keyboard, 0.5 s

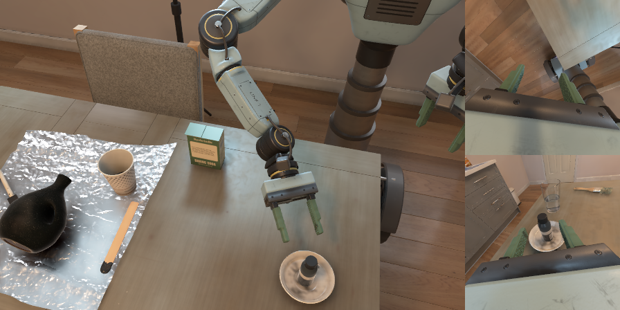R 139 708 391, 23 33 -92, -97 0 -24, 64. L 406 543 520, 1 100 0, -50 0 87, 70. Camera 824, -1 76 65, 100 1 0

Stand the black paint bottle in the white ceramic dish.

R> a4 r40 w17
